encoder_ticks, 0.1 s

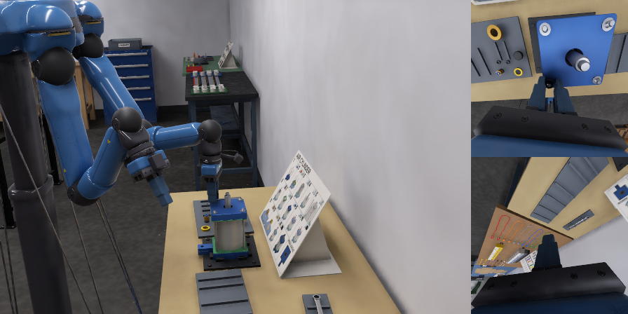R joints 40 4 140 0 -113 0, 383 -469 332, 40 -33 -86, 64 77 0, 0. L joints -39 33 72 0 -105 -154, 504 -128 188, 0 0 -100, -23 -97 0, 19. Torso joints 845. Base. Camera 504 -1656 843, 5 95 -32, 100 -6 -3
2503,2096,3638,2051,761,2048,0,1604,2423,2869,2048,853,293,19,845,0,0,2048

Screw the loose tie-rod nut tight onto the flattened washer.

2503,2096,3638,2051,761,2048,0,1604,2424,2867,2047,853,571,19,845,0,0,2048
